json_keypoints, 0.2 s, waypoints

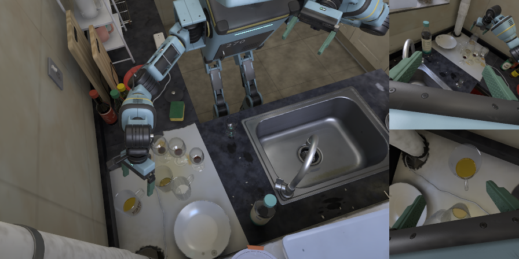R 637 -616 992, 30 -31 -90, -81 -58 -7, 110. L 457 21 1238, 52 -77 -37, -83 -56 1, 110. Camera 976 -441 1814, -50 7 -86, 29 95 -8
{"right": {"points": [601.0, -578.8, 1100.0, 689.5, -578.8, 996.1, 583.8, -653.9, 987.4]}, "left": {"points": [395.1, 113.3, 1283.1, 403.8, -15.7, 1239.2, 511.2, 57.7, 1237.5]}}

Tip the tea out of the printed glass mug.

{"right": {"points": [601.6, -592.1, 1082.2, 692.1, -608.7, 981.5, 584.6, -681.6, 980.6]}}
